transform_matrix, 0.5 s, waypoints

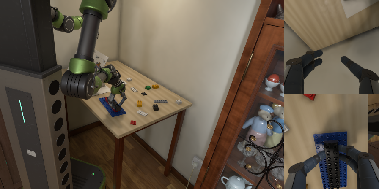R 250 -251 46, -3 2 -100, -75 66 3, 25, tips 0 -21 143, 12 22 146, -12 22 146. L 782 206 280, 37 1 -93, -35 93 -13, 44, tips 0 31 145, 12 -30 147, -12 -30 147. Base. Camera -706 -623 698, 85 20 -48, 28 -95 11
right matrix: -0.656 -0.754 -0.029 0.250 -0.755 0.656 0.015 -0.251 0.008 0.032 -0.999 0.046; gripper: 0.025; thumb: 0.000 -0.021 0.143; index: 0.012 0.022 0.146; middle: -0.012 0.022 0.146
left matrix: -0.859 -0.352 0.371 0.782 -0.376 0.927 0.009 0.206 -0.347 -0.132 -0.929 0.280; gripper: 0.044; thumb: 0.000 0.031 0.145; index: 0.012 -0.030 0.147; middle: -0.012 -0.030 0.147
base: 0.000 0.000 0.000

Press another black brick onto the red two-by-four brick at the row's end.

right matrix: -0.656 -0.754 -0.030 0.250 -0.754 0.656 0.015 -0.250 0.009 0.033 -0.999 0.047; gripper: 0.037; thumb: 0.000 -0.028 0.145; index: 0.012 0.027 0.146; middle: -0.012 0.027 0.146
left matrix: -0.857 -0.352 0.376 0.783 -0.376 0.927 0.011 0.206 -0.353 -0.132 -0.926 0.280
base: -0.001 0.000 0.000
